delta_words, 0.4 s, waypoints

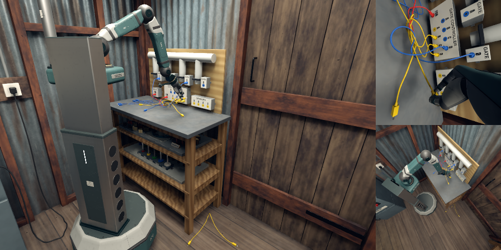R -38 346 1482, 45 87 -22, 28 9 96, 1, tips 16 34 125, 16 56 126, 6 45 63. Base. Camera 1325, 0 35 93, 100 -1 0

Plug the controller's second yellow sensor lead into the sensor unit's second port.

R right 10 up 51 away 19 tipnear 14 ccw 21 tipright 8 close 1t501520493i504479491m500500500 B500500500
